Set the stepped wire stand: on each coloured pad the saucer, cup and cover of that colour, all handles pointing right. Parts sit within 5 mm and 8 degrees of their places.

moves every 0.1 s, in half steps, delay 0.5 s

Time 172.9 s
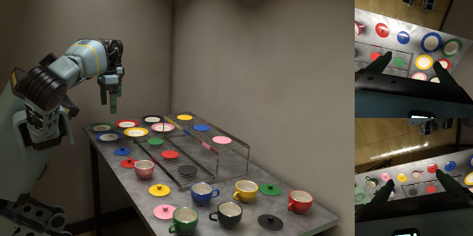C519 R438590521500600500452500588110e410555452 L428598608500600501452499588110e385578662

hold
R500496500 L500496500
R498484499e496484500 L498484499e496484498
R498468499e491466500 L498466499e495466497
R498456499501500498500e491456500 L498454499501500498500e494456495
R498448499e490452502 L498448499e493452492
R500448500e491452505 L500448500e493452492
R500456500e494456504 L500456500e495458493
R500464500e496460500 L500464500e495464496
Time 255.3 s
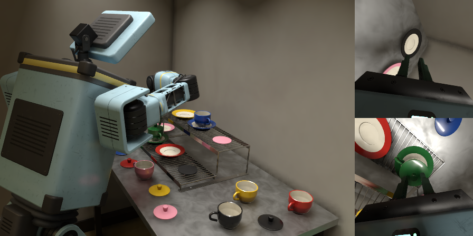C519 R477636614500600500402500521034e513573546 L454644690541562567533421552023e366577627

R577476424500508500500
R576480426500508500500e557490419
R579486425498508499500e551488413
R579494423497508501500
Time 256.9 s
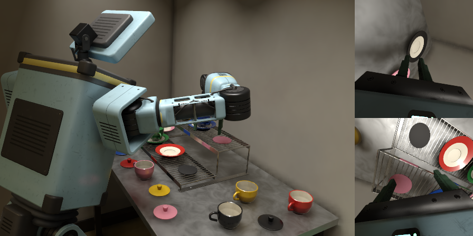C519 R540625553500600500409499542100e549571477 L454651691541562567533421552023e368581627

R579508423498508499500
R578508422500508500500
R578508422500508500500
R577508424498508499500
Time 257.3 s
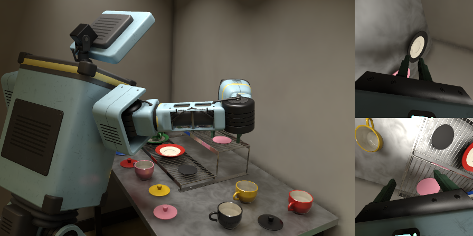C519 R558627537500600500412500548100e548575460 L454651691541562567532421552023e368581627

R577508424498508499500
R577508424500508500500
R578510422500508500500
R578510422498508499500
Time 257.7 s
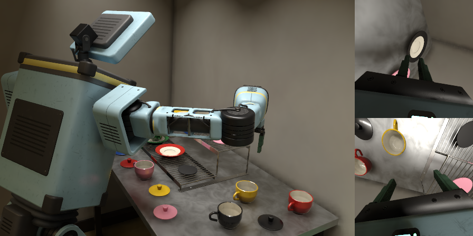C519 R575628520499600500416499554100e545579449 L454651691541562567532421552023e368581627

R579508423499510497500
R578506426501508498500
R568506433500506500500
R559506442498506499500e509490522
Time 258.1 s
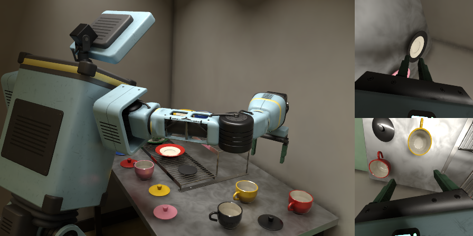C519 R593630503499600500419499559100e543581445 L454651691541562567533421552023e368581627

R543504461499506497500e508490520
R527502477e506494514
R513502491e505498509
hold
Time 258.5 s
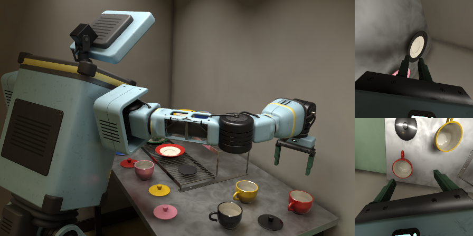C519 R609632487499600500423499563100e544581447 L454651691541562567533421552023e368581627

hold
R500500500
hold
L502506501
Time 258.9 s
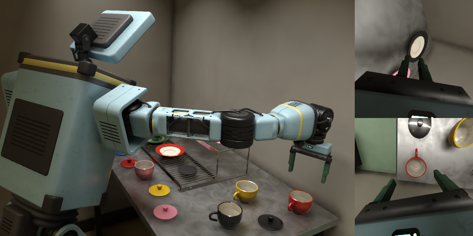C519 R616633480500600500424500565100e545579450 L454651691541562567533421552023e368581627

L503512504
L505522509
L507530512
L512536517
L516536523500502500500
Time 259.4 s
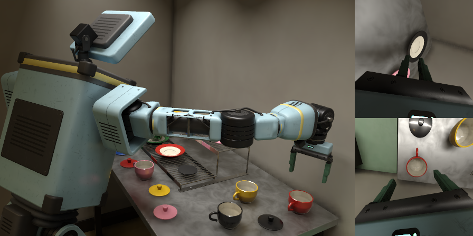C519 R616633480500600500424500565100e545579450 L454651691541562567533421552023e368582627

L516532526
L516528526
L514520522
L511512519
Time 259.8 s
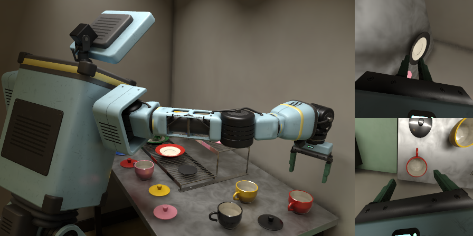C519 R616633480500600500424500565100e545579450 L456657694541562567533421552023e372587626

L507506512
L505504509
hold
hold
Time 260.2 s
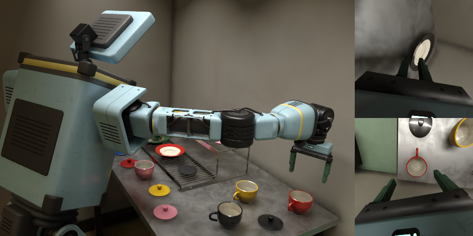C519 R616633480500600500424500565100e545579450 L459664699542562567533421552023e380593624

hold
L500500500500500500477
hold
hold
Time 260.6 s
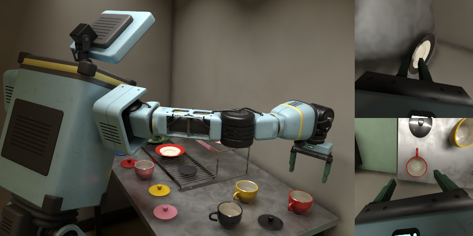C519 R616633480500600500424500565100e545579450 L461664701542562567533421552023e383594623

hold
hold
hold
L498500499500500500500
L500494500501500498500
